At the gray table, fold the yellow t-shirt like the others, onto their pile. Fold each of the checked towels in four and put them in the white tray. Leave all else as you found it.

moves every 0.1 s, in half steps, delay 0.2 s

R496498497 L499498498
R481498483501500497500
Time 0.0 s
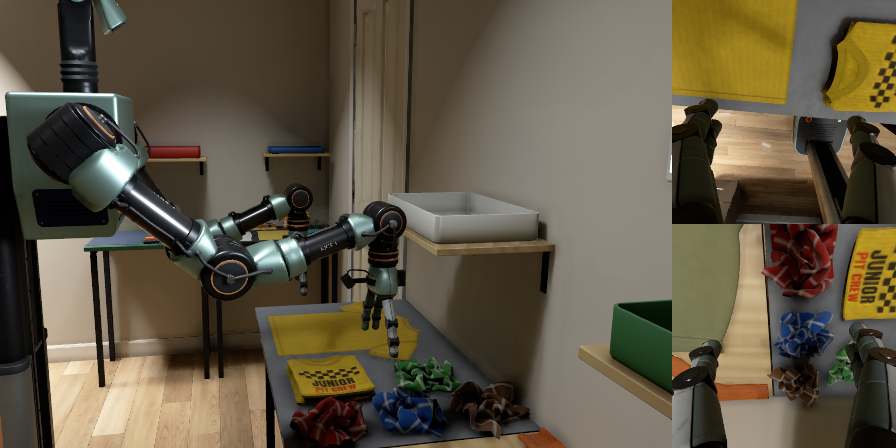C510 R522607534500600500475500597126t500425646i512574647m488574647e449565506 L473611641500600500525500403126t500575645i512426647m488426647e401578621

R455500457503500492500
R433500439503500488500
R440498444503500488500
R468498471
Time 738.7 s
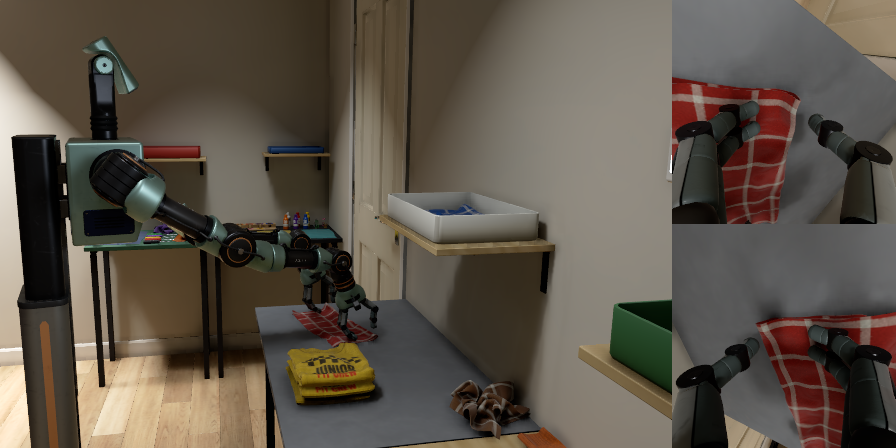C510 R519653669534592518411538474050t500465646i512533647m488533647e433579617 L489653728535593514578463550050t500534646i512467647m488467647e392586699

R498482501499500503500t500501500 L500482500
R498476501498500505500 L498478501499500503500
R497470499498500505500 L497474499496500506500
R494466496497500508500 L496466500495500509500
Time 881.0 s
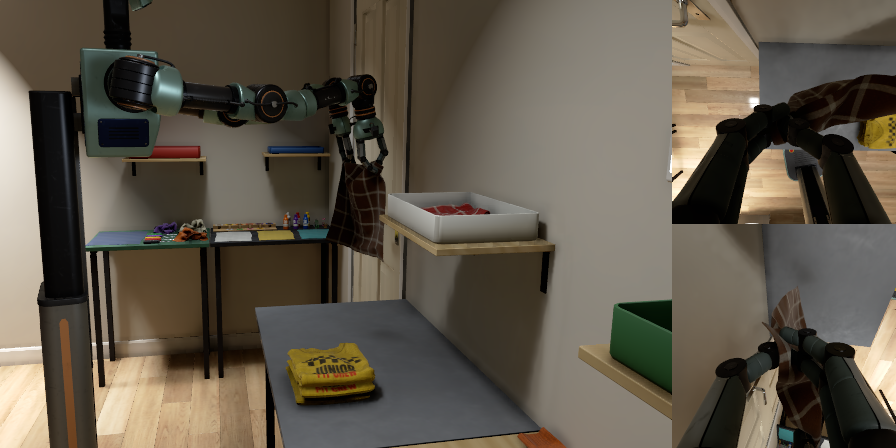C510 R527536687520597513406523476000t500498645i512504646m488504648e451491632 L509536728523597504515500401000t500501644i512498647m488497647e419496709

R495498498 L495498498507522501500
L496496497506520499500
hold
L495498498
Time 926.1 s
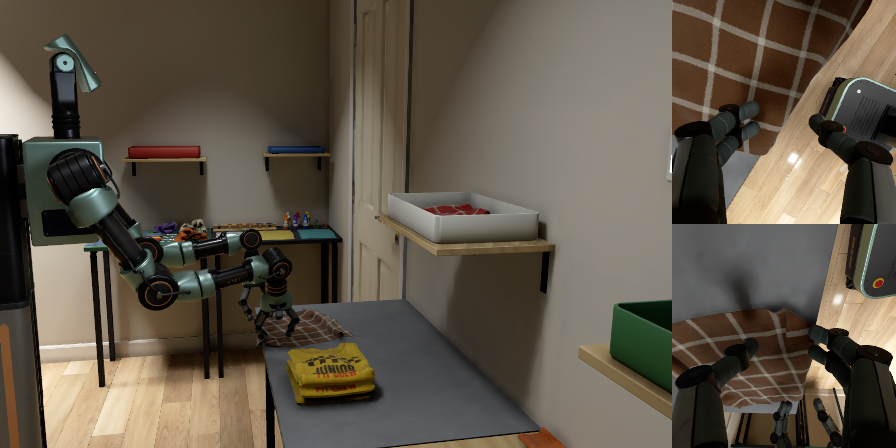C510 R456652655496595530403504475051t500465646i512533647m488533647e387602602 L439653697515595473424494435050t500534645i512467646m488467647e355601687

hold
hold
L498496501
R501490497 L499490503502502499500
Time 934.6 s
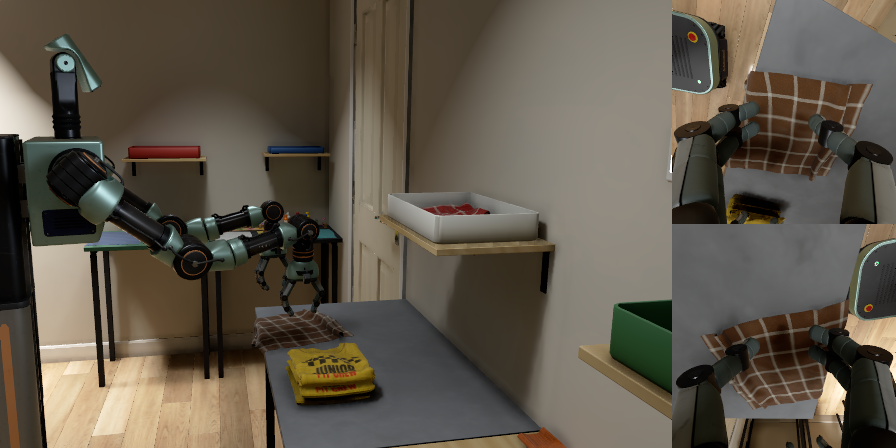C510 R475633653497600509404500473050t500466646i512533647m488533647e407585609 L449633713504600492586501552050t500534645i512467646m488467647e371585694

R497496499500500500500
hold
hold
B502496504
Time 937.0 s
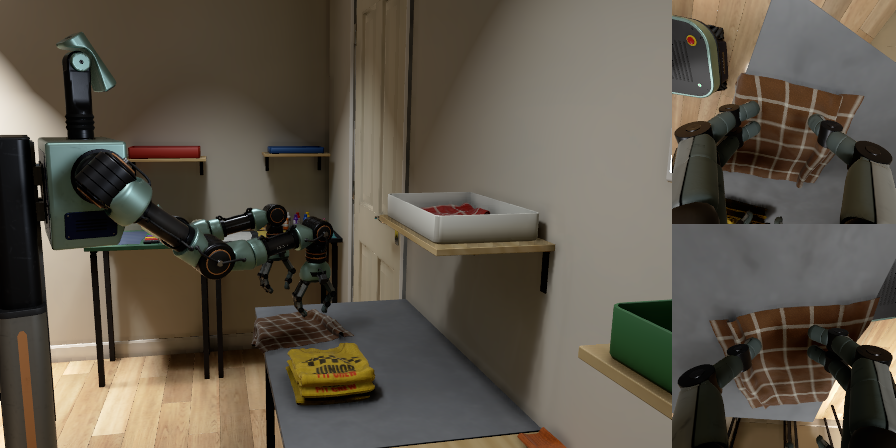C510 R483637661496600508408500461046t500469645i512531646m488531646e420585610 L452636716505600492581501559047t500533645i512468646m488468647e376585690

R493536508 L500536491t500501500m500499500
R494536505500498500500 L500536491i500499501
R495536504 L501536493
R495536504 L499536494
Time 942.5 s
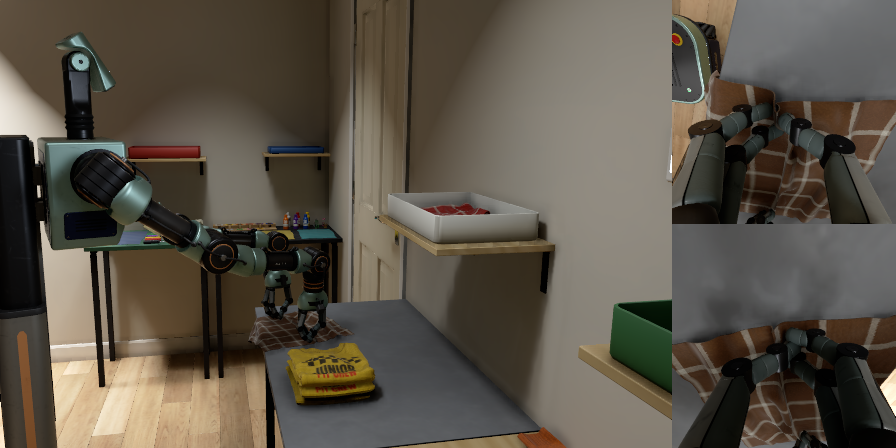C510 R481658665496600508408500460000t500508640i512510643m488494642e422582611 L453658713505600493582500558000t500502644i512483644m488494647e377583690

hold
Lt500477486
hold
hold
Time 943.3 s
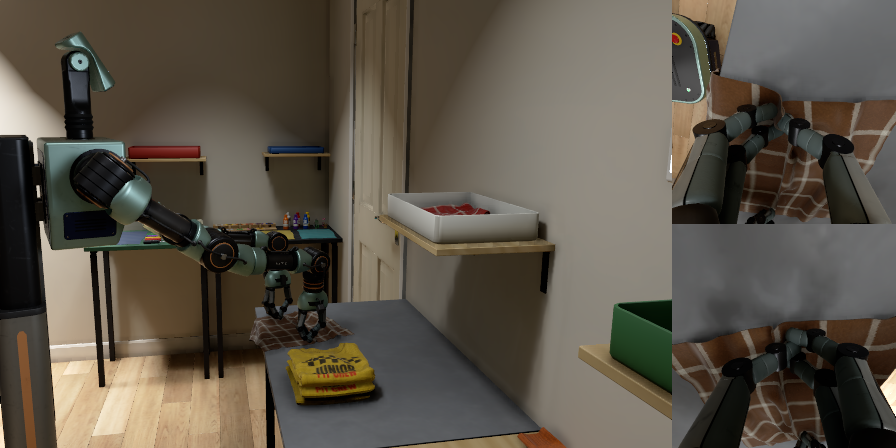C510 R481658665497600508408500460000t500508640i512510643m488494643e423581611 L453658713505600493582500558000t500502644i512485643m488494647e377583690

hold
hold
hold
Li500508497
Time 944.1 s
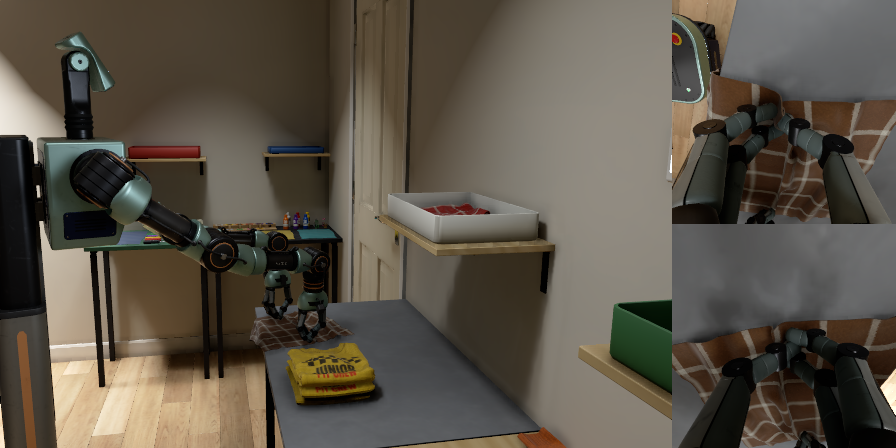C510 R481658665497600508408500460000t500508640i512510643m488494643e423581612 L453658713505600493582500558000t500502644i512485643m488494648e377583690

hold
hold
Ri500490497
hold
hold
Rm500488493
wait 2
Ri500490496
hold
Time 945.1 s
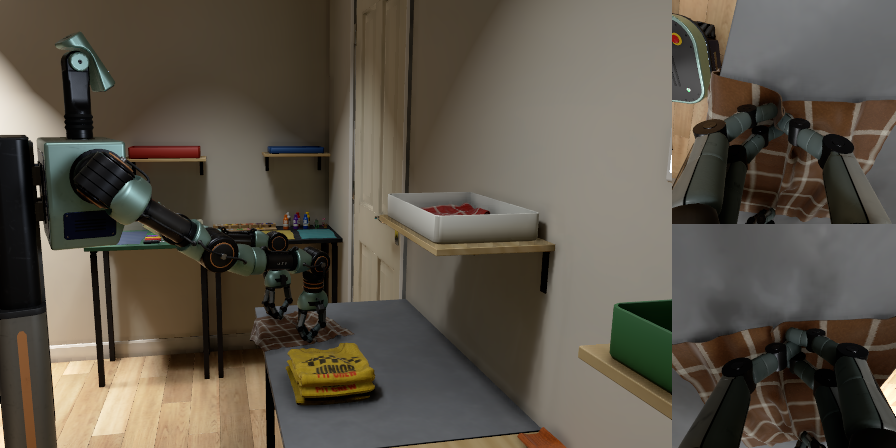C510 R481658665497600508408500460000t500508640i512510643m488494643e423581612 L453658713505600493582500558000t500502644i512486643m488494648e377583690

hold
L495506498
hold
L495508498
hold
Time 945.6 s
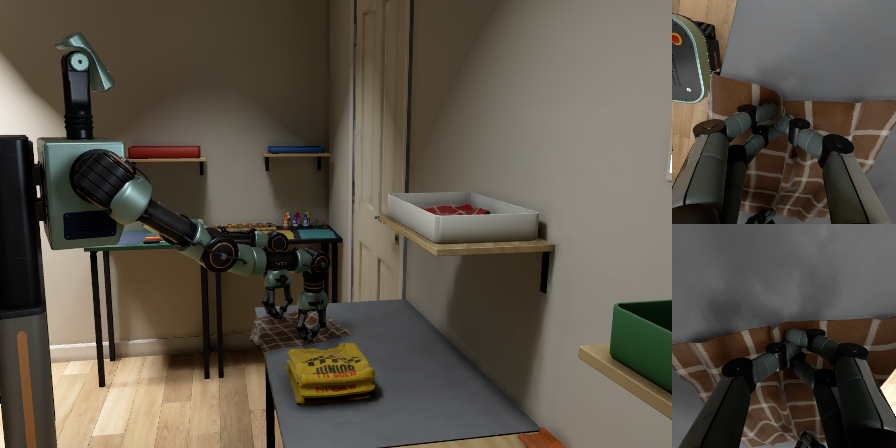C510 R481658665497600508408500460000t500508640i512509643m488494643e423581612 L453658713505600493582500558000t500502644i512486643m488494648e377583690

hold
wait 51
R499492498
R499480498t500503497i500497499m500498498
R500468500t500481504i500510503m500513502
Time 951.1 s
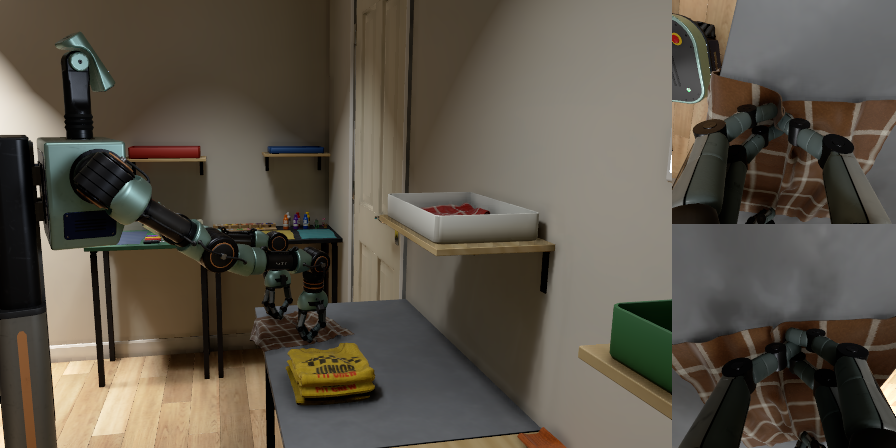C510 R481658665497600508408500460000t500508640i512509643m488494643e423581612 L453658713505600493582500558000t500502644i512486643m488494648e377583690

R501466502t500463505i500520503m500535503
R503476501t500466505i500520503
hold
Rt500486501m500516501
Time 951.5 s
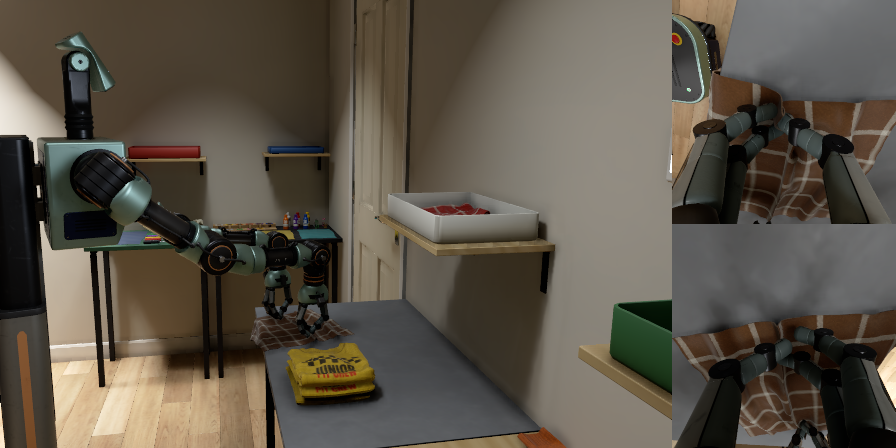C510 R482653665497600508408500460007t500490643i512522646m488506643e421583611 L453658713505600493582500558000t500502644i512486643m488494648e377583690

hold
hold
Rt500498500
hold
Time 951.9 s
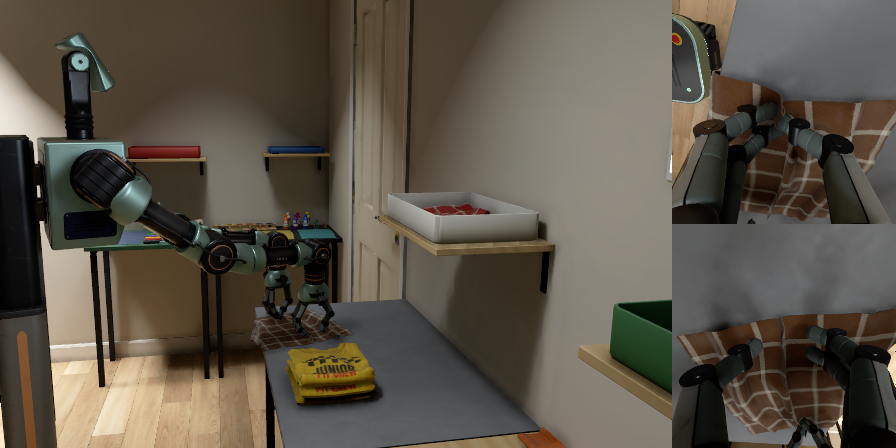C510 R482652665496600508408500460045t500468645i512531646m488531646e422582611 L453658713505600493582500558000t500502644i512486643m488494648e377583690

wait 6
R492502502t500505500i500495500m500496500
R487504502
R487506500t500505500i500495500m500496500
R491506500t500505500i500496500m500496500
R494508501m500496500
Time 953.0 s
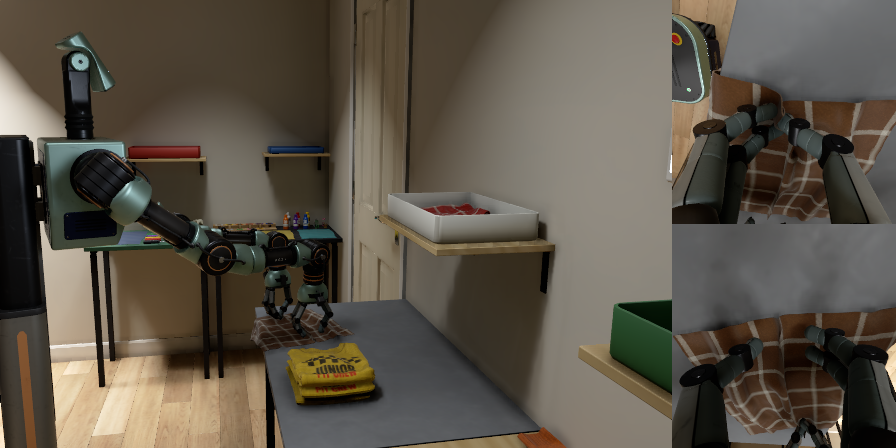C510 R481653665496600508408500460040t500471645i512528646m488529646e421583611 L453658713505600493582500558000t500502644i512486643m488494648e377583690

R497508499t500503499m500499500
R499510498t500508498i500493499m500494499
R499510498t500502500i500499500m500499500
R498508501t500505499i500496499m500496499
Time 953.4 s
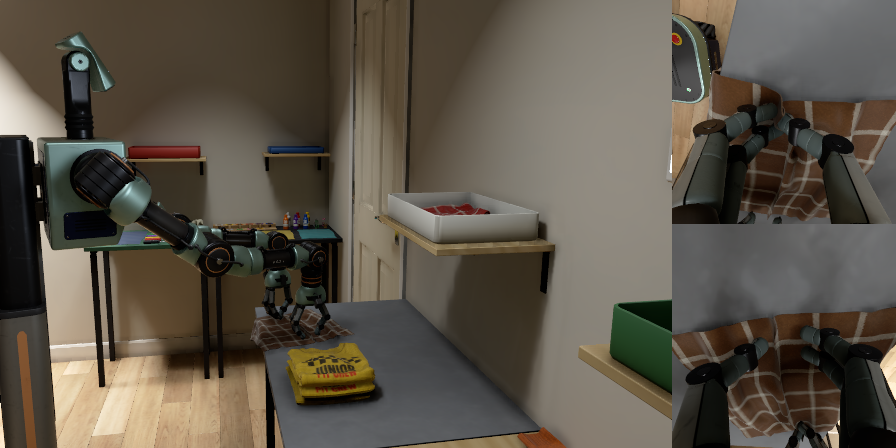C510 R480655665496600508408500460032t500475645i512524646m488525646e420584611 L453658713505600493582500558000t500502644i512486643m488494648e377583690

R500506500t500496501i500503501m500501501
hold
hold
Ri500501500
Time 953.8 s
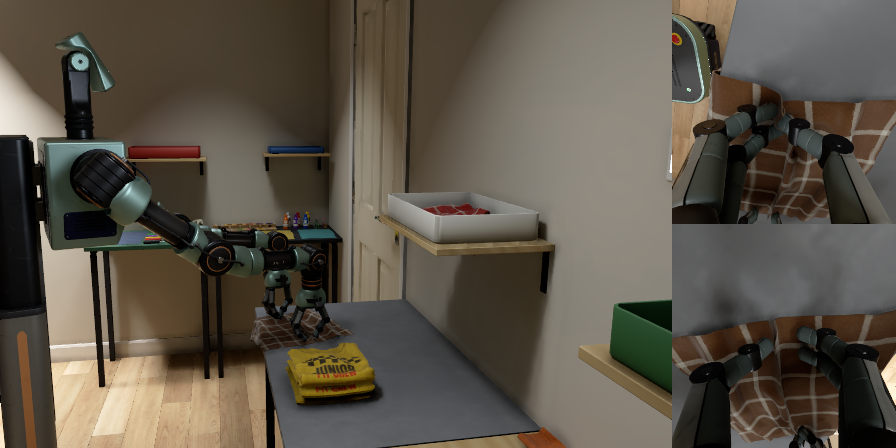C510 R480657665496600508408500460025t500480644i512521646m488522646e421583612 L453658713505600493582500558000t500502644i512486643m488494648e377583690

R497498499
hold
hold
hold
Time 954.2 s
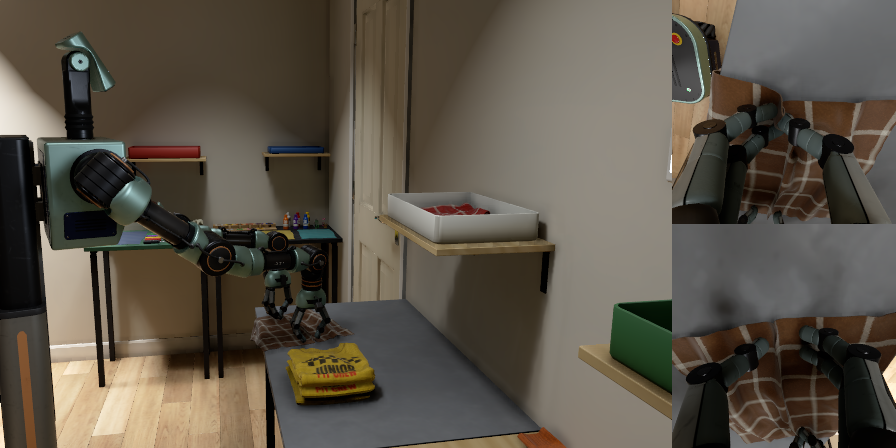C510 R480657665496600508408500460030t500476645i512523647m488524647e421583611 L453658713505600493582500558000t500502644i512486643m488494648e377583690

R497502499
R497504499
hold
R500502500
R500504500
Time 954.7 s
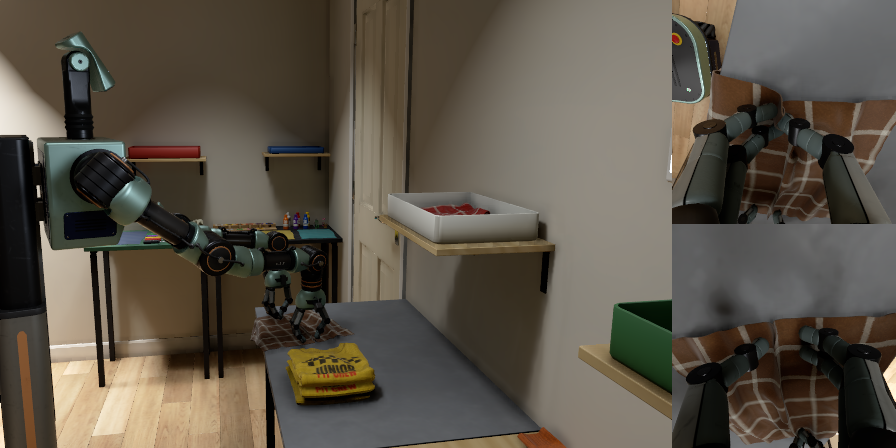C510 R480657665496600508408500460030t500476645i512523646m488524647e421583611 L453658713505600493582500558000t500502644i512486643m488494648e377583690

hold
R497504499
Ri500501501
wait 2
Rt500504500i500496501m500495500
R500504500
Rt500504500m500495500
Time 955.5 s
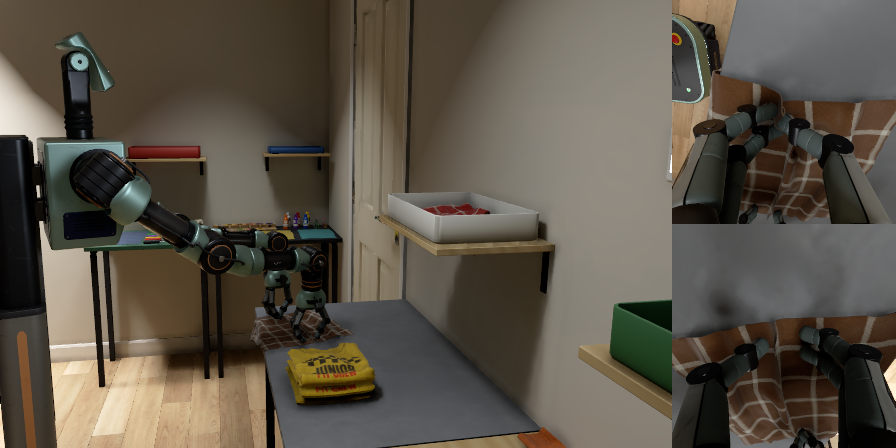C510 R480657665496600508408500460031t500476645i512523646m488524647e421583612 L453658713505600493582500558000t500502644i512486643m488494648e377583690

Rt500504500i500495500m500495500
R502506499t500504500i500495500m500495500
Rt500504500m500495500
R502504499t500504500i500496500m500495500
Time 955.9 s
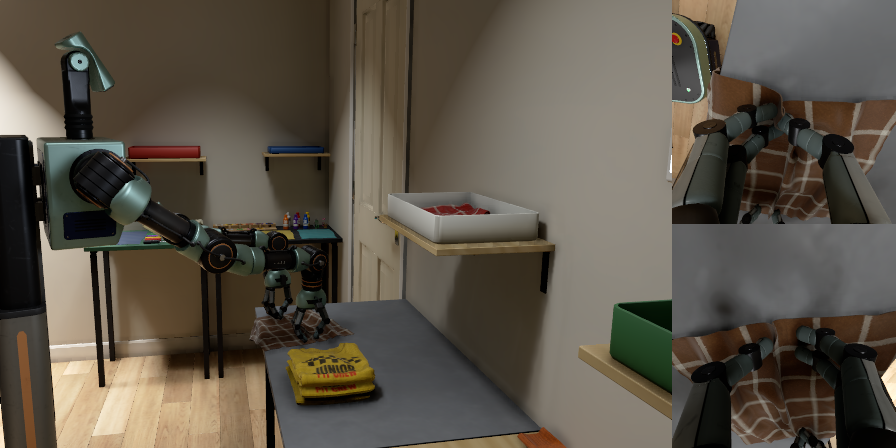C510 R480657665496600508408500460021t500481645i512519646m488518647e422582612 L453658713505600493582500558000t500502644i512486643m488494648e377583690

Rt500504500i500496501m500495500
R502504499t500504500m500495500
Rt500504500i500497501m500495500
R501506497t500504501i500496501m500495500
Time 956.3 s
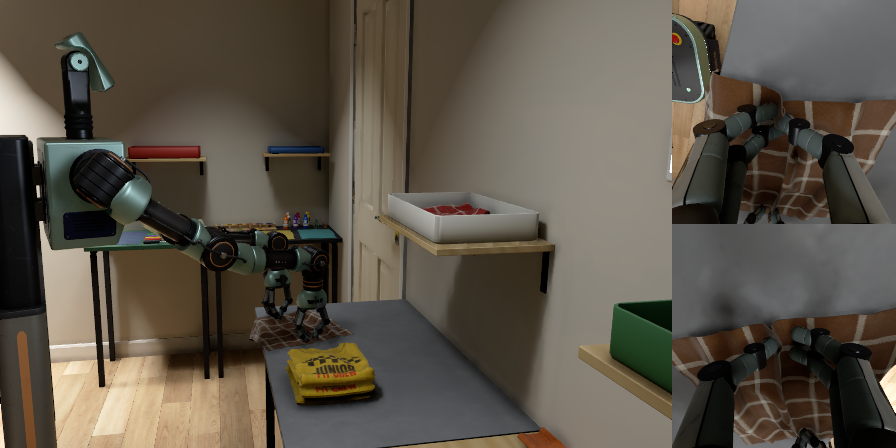C510 R481657666496600508408500460011t500485645i512515646m488512647e422581612 L453658713505600493582500558000t500502644i512486643m488494648e377583690

Rt500504501i500496501m500494500
Rt500505500i500499501m500494500
Rt500507499i500501500m500494499
R496506497t500507499m500495499
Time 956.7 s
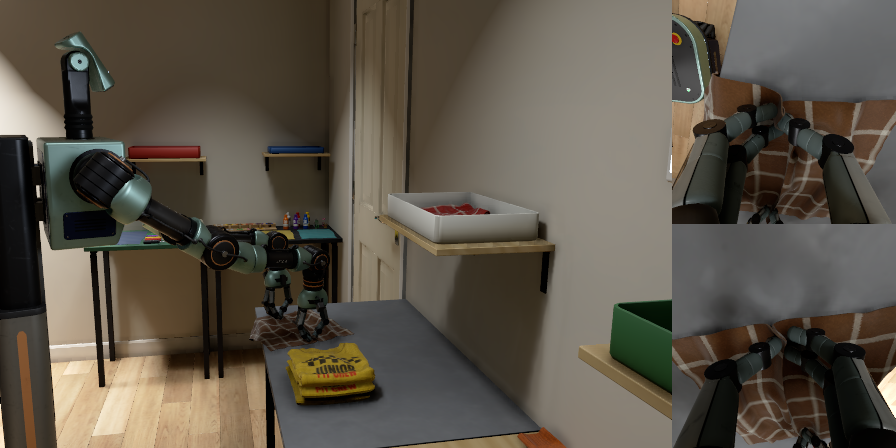C510 R481657666497600508408500460002t500489646i512511646m488506647e423580612 L453658713505600493582500558000t500502644i512486643m488494648e377583690

Rt500503499i500499500m500498499
Rt500511494i500492497m500490495
Rt500519489i500485494m500482491
Rt500525484i500481491m500477487
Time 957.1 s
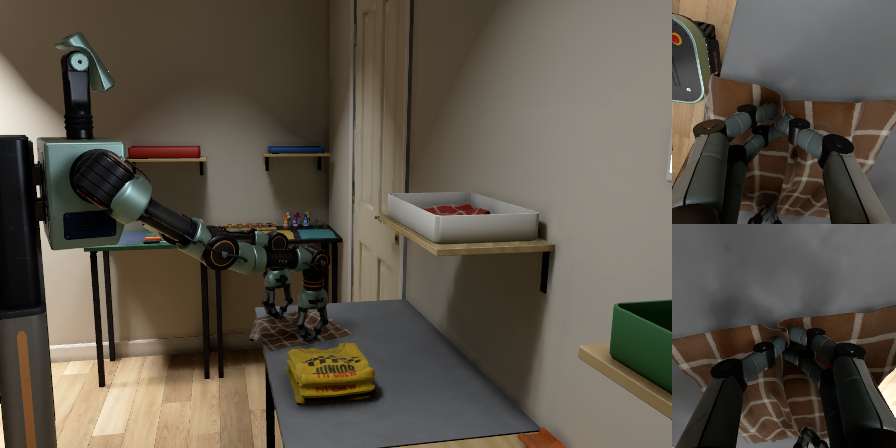C510 R481657666497600508408500461000t500493647i512512646m488505648e423580612 L453658713505600493582500558000t500502644i512486643m488494648e377583690

Rt500524485i500483492m500478488
hold
hold
R496500497 L496504497
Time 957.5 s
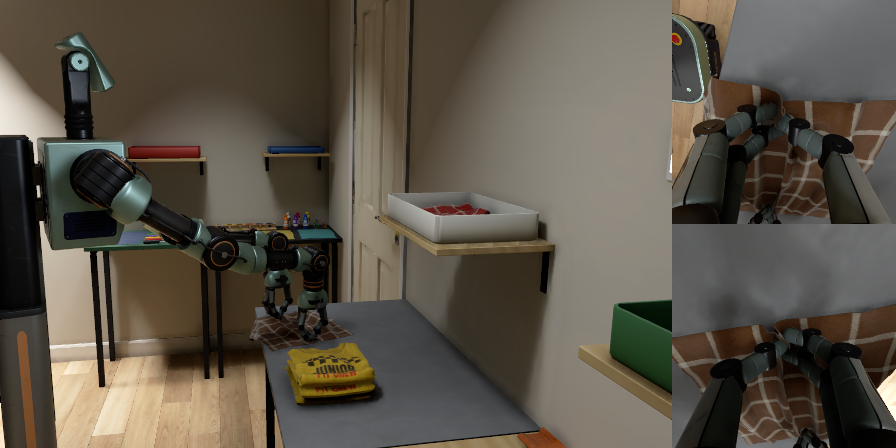C510 R481658666497600508408500460000t500495645i512507645m488504647e423581612 L453658713505600493582500558000t500502644i512486643m488494648e377583690

R496484497 L499488498
R497466499 L502472499
R497454499 L502456499
R496452497 L502450499
R499452498499500498500 L502452499
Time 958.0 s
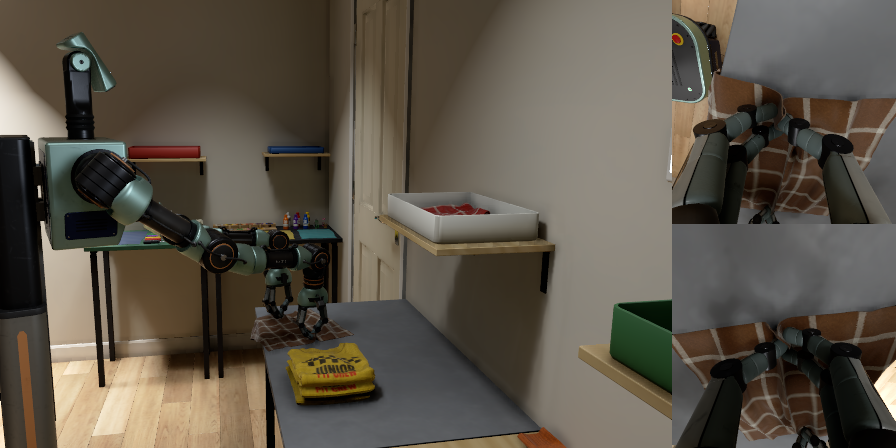C510 R481655666496600508408500461000t500495645i512507645m488504647e421582612 L454655714505600493582500558000t500501644i512486643m488494648e377583690

R503454501 L503454501501500497500
R505456502 L505456502t500477486
R508454503502500499500 L505454502502500499500
R509454505 L508454503502500499500
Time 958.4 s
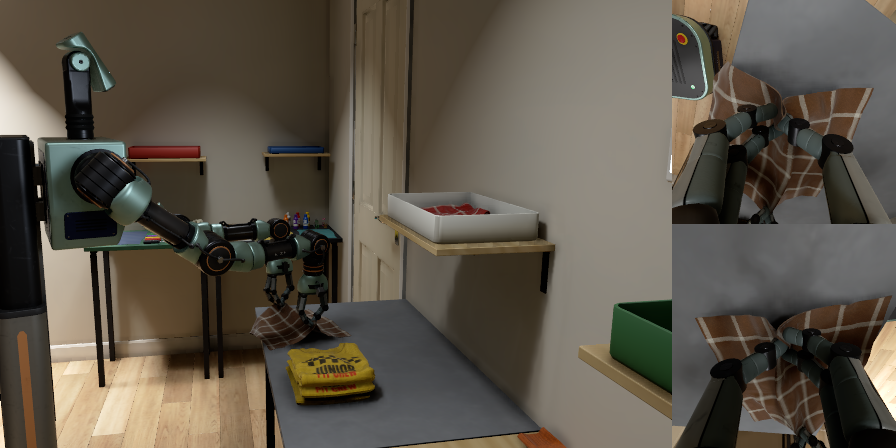C510 R481645666497600508408501460000t500495645i512507645m488504647e420583612 L455646714506600493582499558000t500501644i512486643m488494648e377584689

R511456504501500497500 L508456503501500497500
R513456505501500497500 L512456506t500477485i500509497
R514456507503500496500 L515456508500500496500
R517458508 L516458510
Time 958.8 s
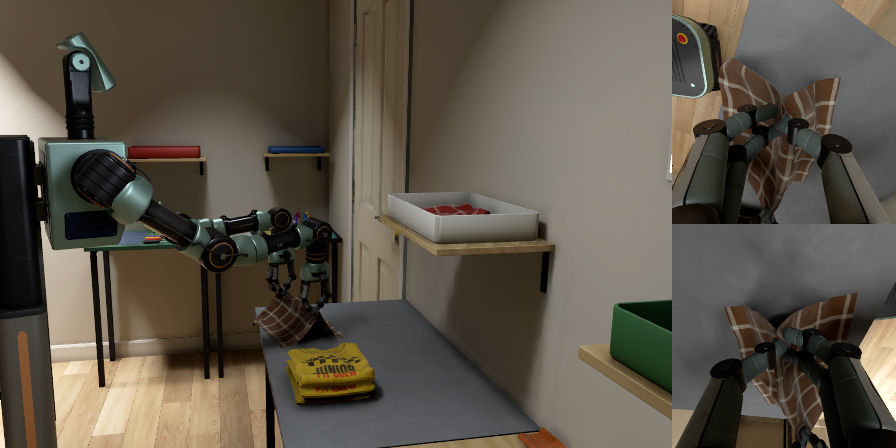C510 R484636667498600509408502461000t500495645i512507645m488504647e421581613 L457637715507600494582498558000t500501645i512485644m488494648e378582689

R517460508504500498500 L518458509500500496500
R518460509504500498500 L518460509500500496500
R518460509504500498500 L515462508500500496500
R518458509504500498500 L518460509500500496500
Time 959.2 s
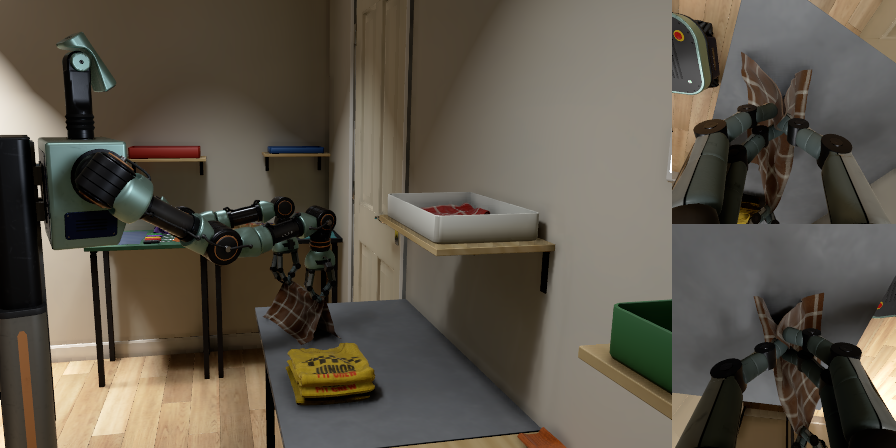C510 R488628669500599511408504461000t500495645i512507645m488504647e424577614 L461628717509599494581496558000t500501645i512486644m488494648e381577691

R518458509505500496500 L518458509500500496500
R518460509 L519458511500500496500
R518462509505500497500 L519460511502500495500
R520460510505500497500 L519462511502500495500
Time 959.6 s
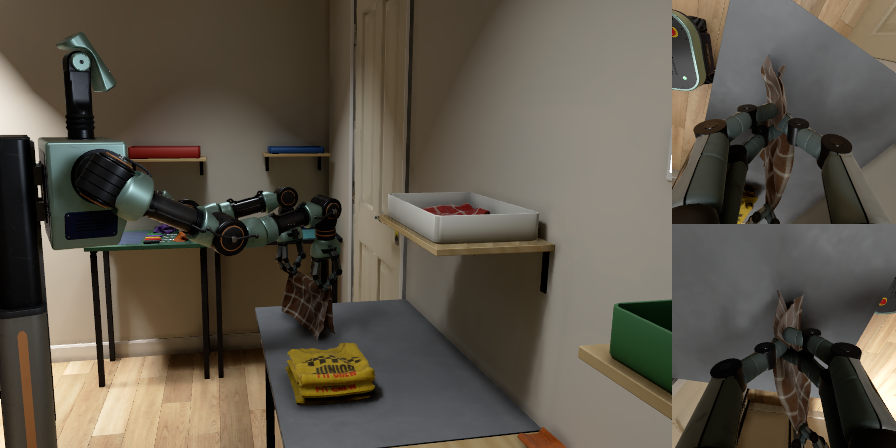C510 R492620671502599513408507461000t500495645i512507645m488504647e428571615 L465620719512599494581493558000t500501645i512486644m488494648e384572693

R518464509505500497500 L518466509500500496500
R511476504 L510476506
R502492499 L501490502499500498500
hold
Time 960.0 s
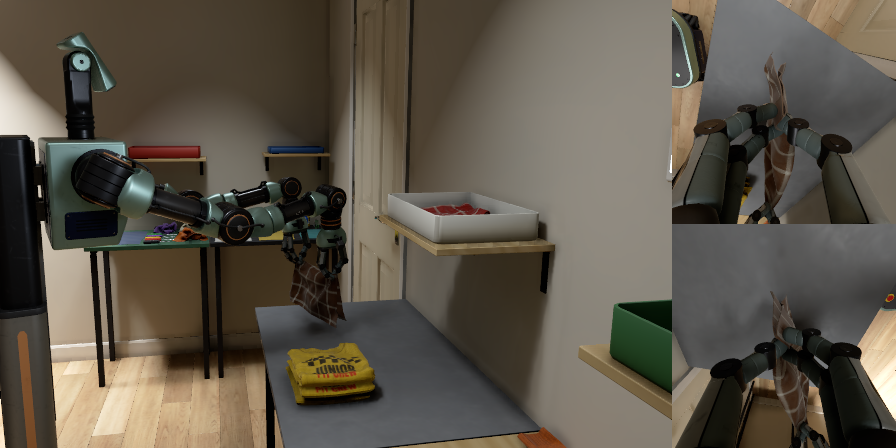C510 R497612674504599516408510461000t500495645i512507645m488504647e431564616 L470613721515599495581490558000t500501645i512486644m488494648e387565695

hold
hold
hold
hold
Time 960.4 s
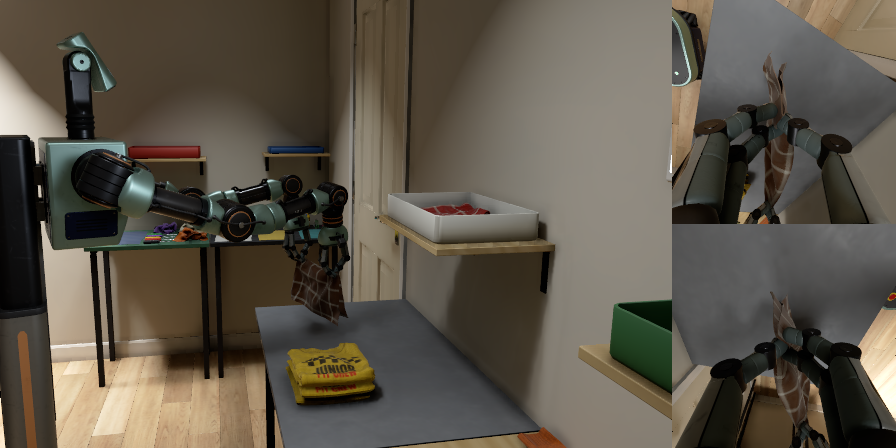C510 R497611674504599517408510461000t500495645i512507645m488504647e432563616 L471612722516599494581490558000t500501645i512486644m488494648e387564696

R494498496
hold
hold
hold
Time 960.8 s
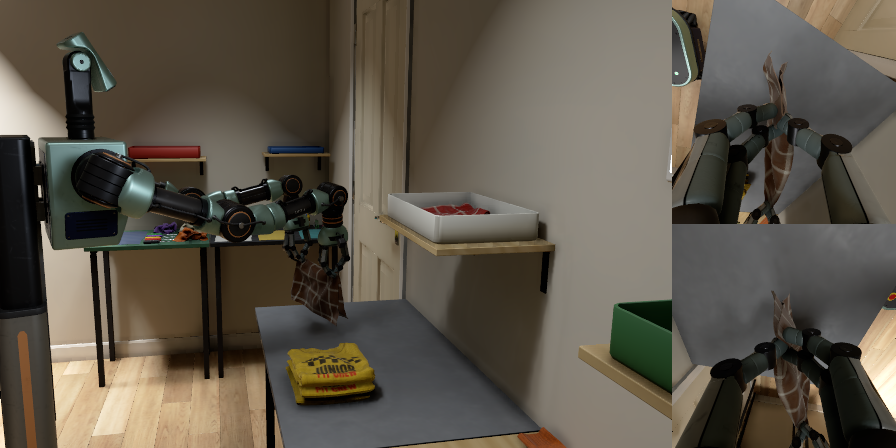C510 R497611674504599517408510461000t500495645i512507645m488504647e432564616 L471612722516599495581490558000t500501645i512486644m488494648e387564696

hold
hold
hold
hold
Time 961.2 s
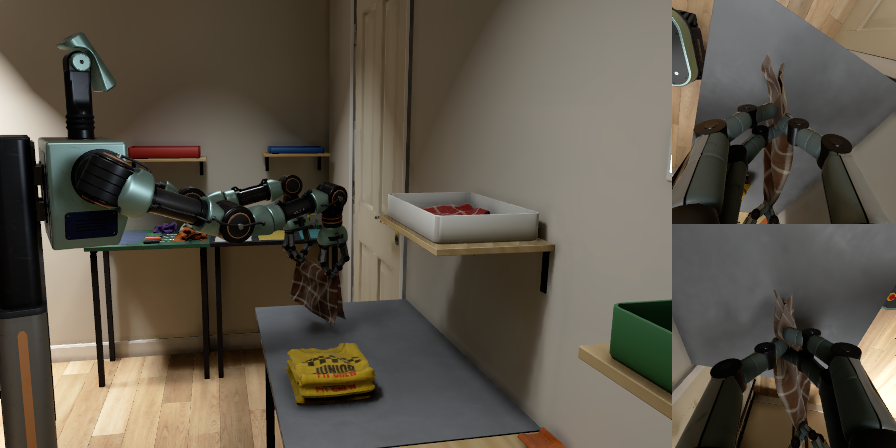C510 R497612674504599517408510461000t500495645i512507645m488504647e432564616 L470612722516599495581490558000t500501645i512486644m488494648e387564696

hold
hold
hold
hold
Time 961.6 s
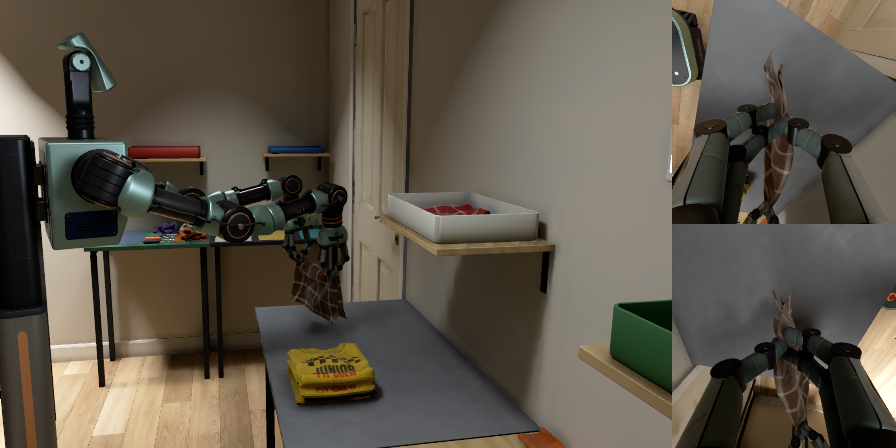C510 R497611674504599517408510461000t500495645i512507645m488504647e432564616 L470612722516599495581490558000t500501645i512486644m488494648e387564696

hold
hold
hold
hold
hold
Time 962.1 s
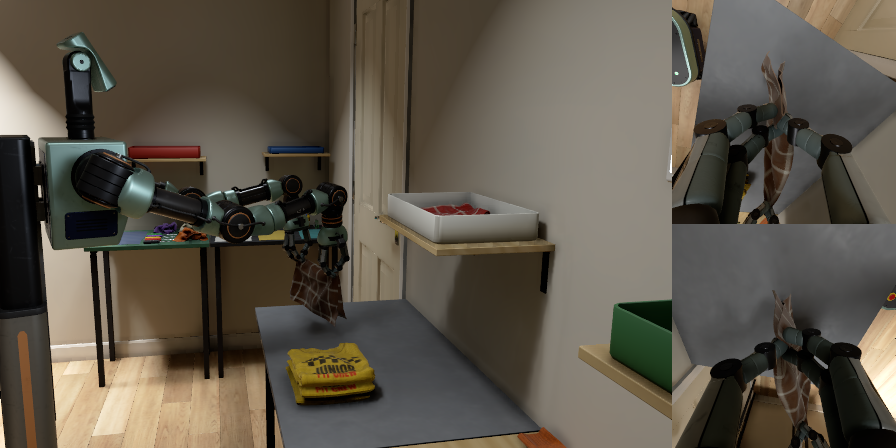C510 R497611674504599517408510461000t500495645i512507645m488504647e432564616 L470612722516599495581490558000t500501645i512486644m488494648e387564696

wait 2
B503500500
B513500500
B525500500
B534500500
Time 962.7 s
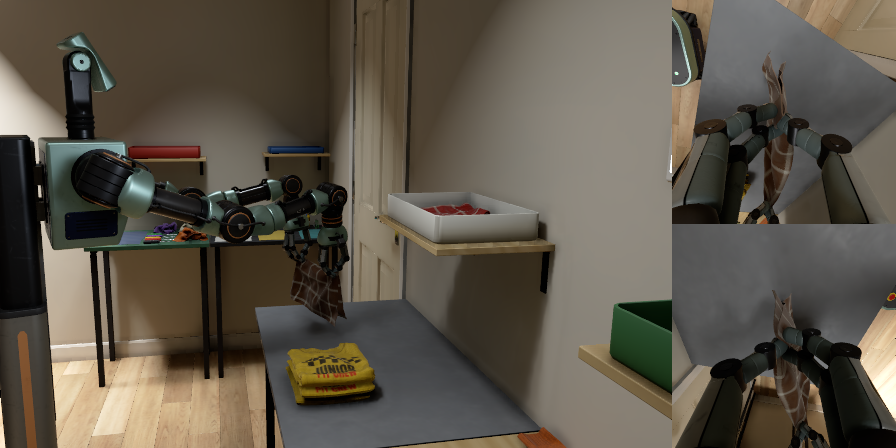C510 R497611674504598517408510461000t500495645i512507645m488504647e432564616 L471612722516599495581490558000t500501645i512486644m488494648e387564696

R508506503498500501500 B534500500
B526500500
R491492495
hold
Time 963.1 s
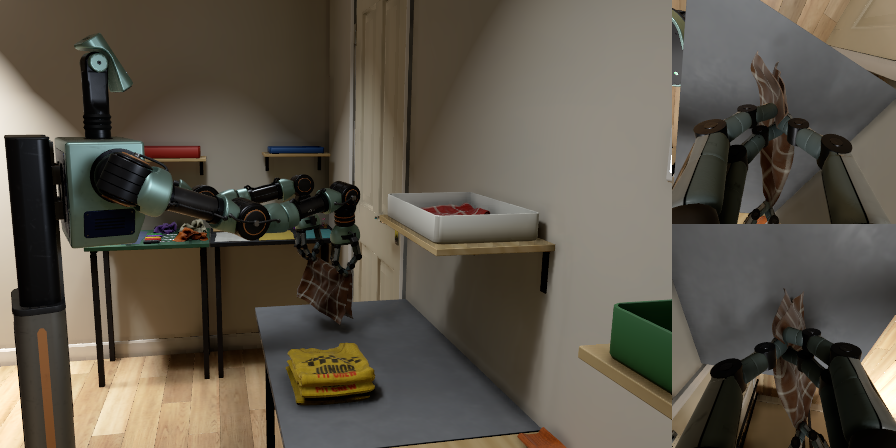C510 R509612680504599516408510461000t500495645i512507645m488504647e443563622 L482613728516599494581490558000t500501645i512486644m488494648e398563702

hold
hold
hold
hold
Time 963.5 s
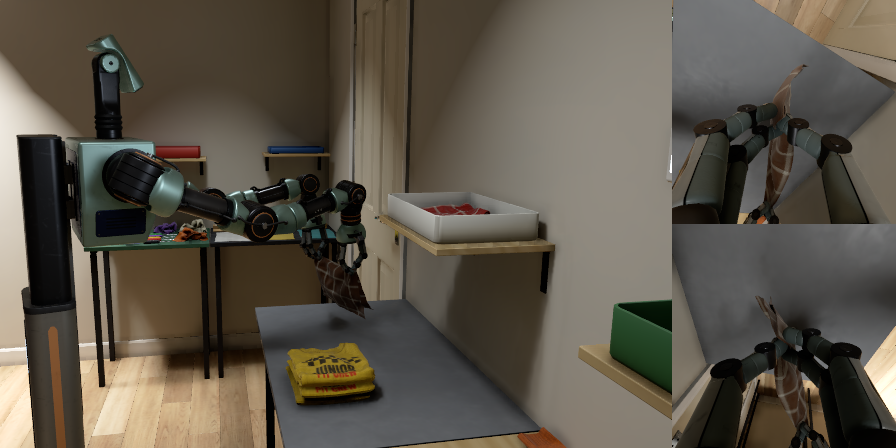C510 R510610681504599517408510461000t500495645i512507645m488504647e444565623 L483611729517598495581490558000t500501645i512486644m488494648e400565703

hold
hold
hold
hold
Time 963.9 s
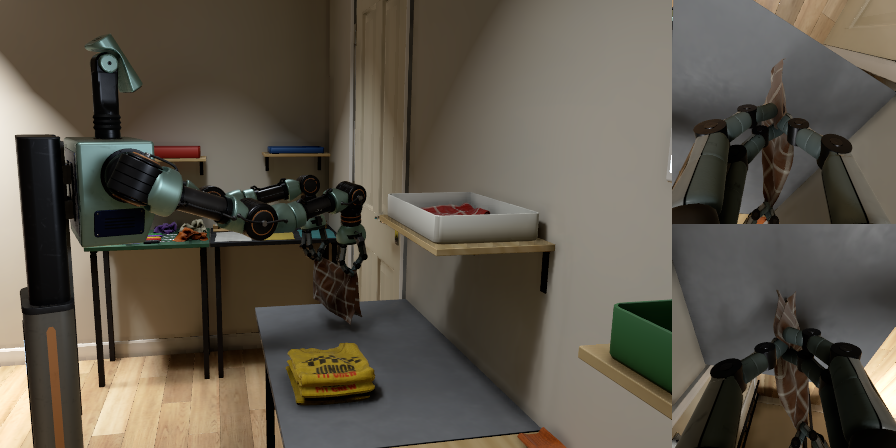C510 R511612682503599516408510461000t500495645i512507645m488504647e445563623 L484613729516599494581490558000t500501645i512486644m488494648e400564703

hold
hold
R510506502503502492500 L508504507506498493500
R518514505507504486500 L515510513509496487500
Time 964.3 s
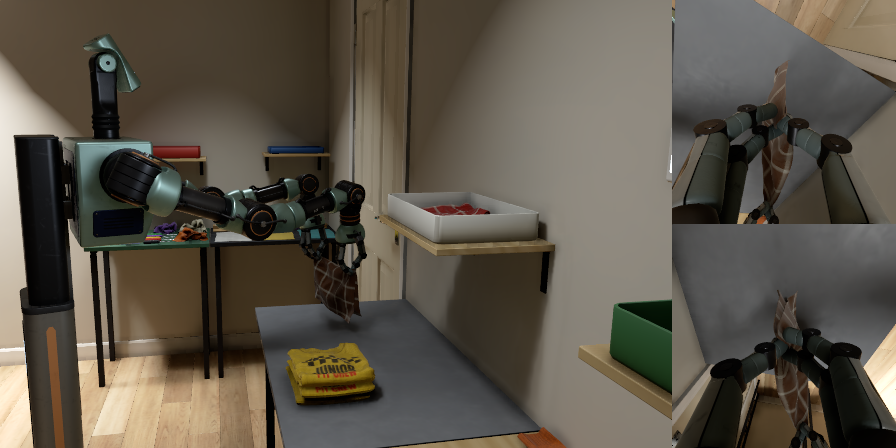C510 R510611681504599516408510461000t500495645i512507645m488504647e445564623 L483612729516599495581490558000t500501645i512486644m488494648e400564703

R512522501506504488500 L508520507
R500528496503502496500 L498524501
R489530492502502504500 L488528494498500501500
R481528489499500507500 L480528490495500504500
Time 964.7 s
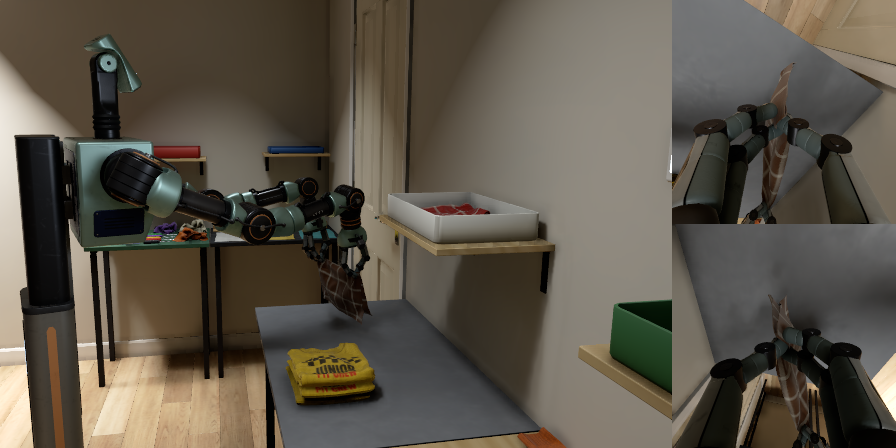C510 R513614682511598519408517463000t500495645i512507645m488504647e444567623 L486614731522598499579483559000t500501645i512486644m488494648e399566703

R476524487498500510500 L476526487492500506500
R473524484498498510500 L473524486492500506500
R474526483499498507500 L473526486
R475526485500500504500 L473526486496502502500
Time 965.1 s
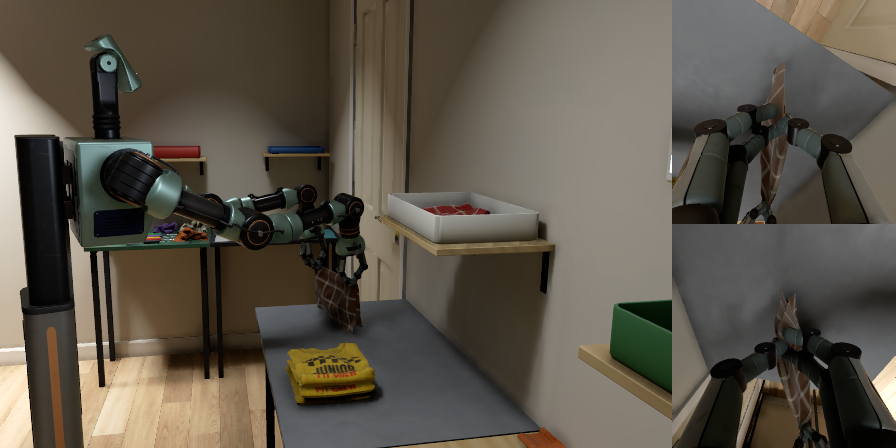C510 R511621681506598519408513464000t500495645i512507645m488504647e443570622 L484621729519598496579487559000t500501645i512486644m488494648e398569702

R475524485500500504500 L475524485496502502500
R473524486 L473524486495500503500
R475524485499500503500 L475524485
R473526486500500504500 L473524486498500501500
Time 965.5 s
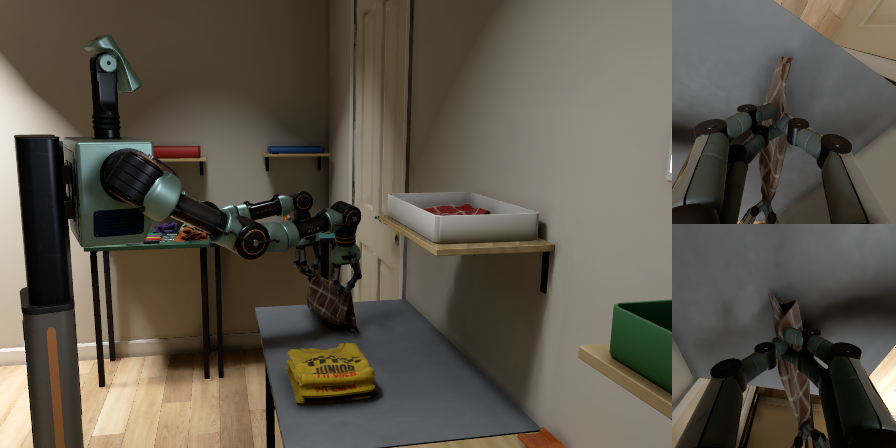C510 R506627678502598518407509463000t500495645i512507645m488503647e440576620 L478627727517598492580491559000t500501645i512486644m488494648e395576701

R473524486 L473524484498502501500
R474524483 L474524483
R474522483503500501500 L475524485497500499500
R473524484 L473524486497500499500
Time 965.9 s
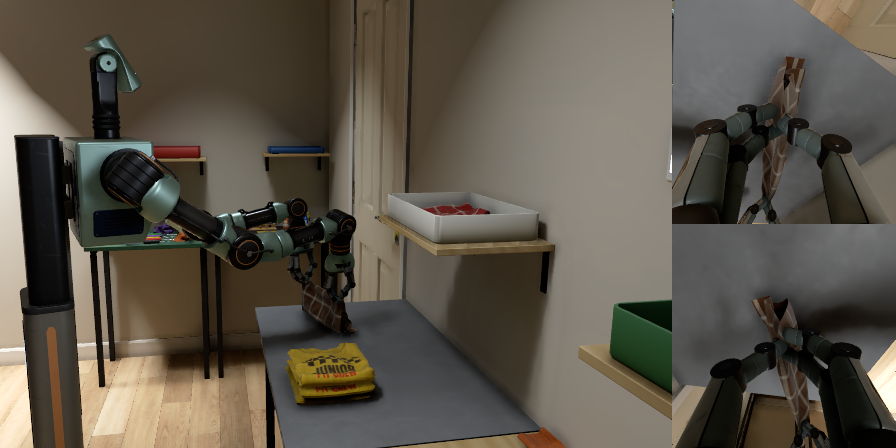C510 R501632675500598518407506463000t500495645i512507645m488503647e436582618 L473632724516598490580493559000t500501645i512486644m488494648e391582699

R475524485503500501500 L473524486497500499500
R473524486503500501500 L473524486497500499500
R475522485503500501500 L473522486496500497500
R473522484503500501500 L473522486
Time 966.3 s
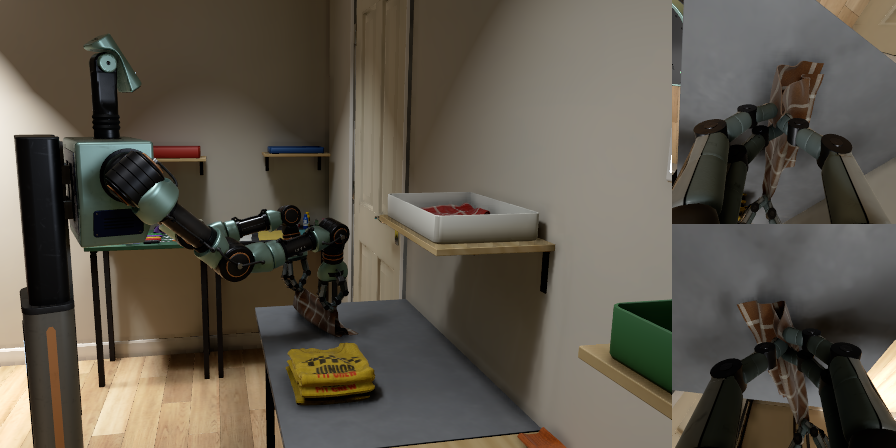C510 R496637672499598520407507463000t500495645i512507645m488503647e431589615 L468637721517598489580493559000t500501645i512486644m488494648e386589696

R473522484504500500500 L473524484498500496500
R473522484 L473522484
R474524483504498500500 L473522484498500496500
R474522483 L473520484498500496500
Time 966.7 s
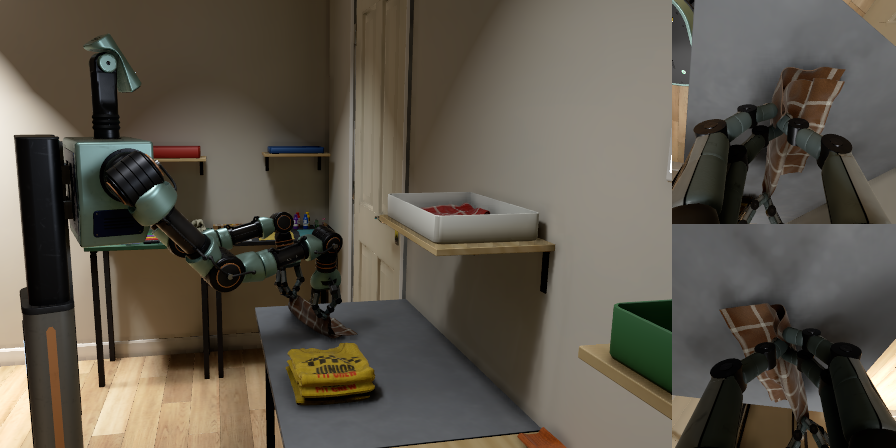C510 R490642670499597522407507464000t500495645i512507645m488503647e425595612 L463643719518597487580493559000t500501645i512486644m488494648e380594693

R474522483504500500500 L473522484498500496500
R471522485505502497500 L473522484498500496500
R470522483505500497500 L473524484497500495500
R470522483507500497500 L471522485498500492500
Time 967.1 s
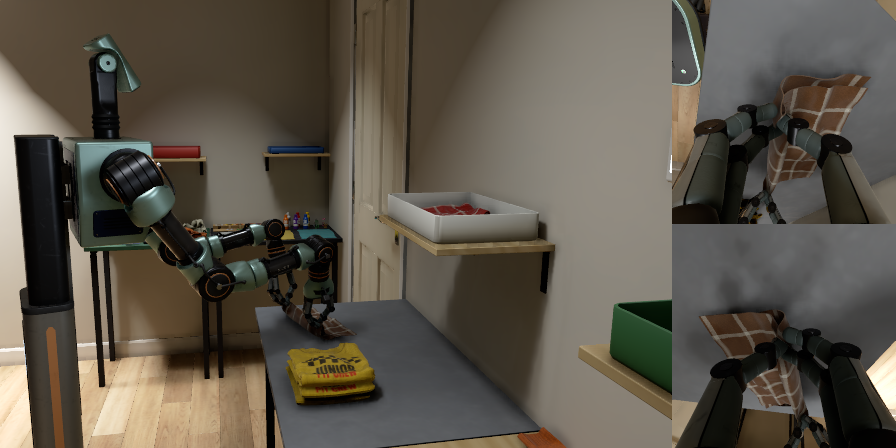C510 R485648666499597525407508463000t500495645i512507645m488503647e419600609 L458647715521597486580492560000t500501645i512486644m488494648e374600689

R474520483507500497500 L471522485500500491500m500526487
R474520483508500498500 L473520484500500491500
R484512490506500499500 L481512489499500494500
R491504495
